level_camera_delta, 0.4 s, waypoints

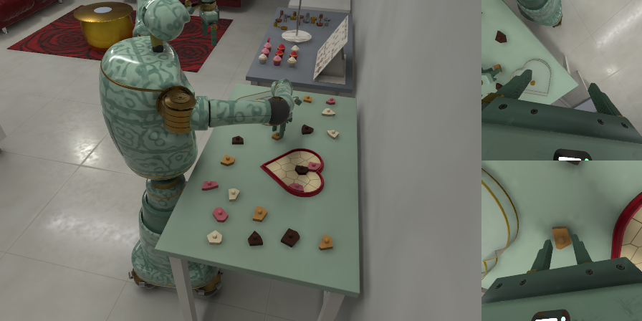R 172 936 1233, 0 100 -1, 58 -1 -82, 38. L -133 623 1491, 0 100 0, -38 0 92, 110. Base. Camera 1842, 0 67 74, 100 -1 0

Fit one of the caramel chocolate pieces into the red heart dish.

R501507500501500500462 L500500500 B500500500
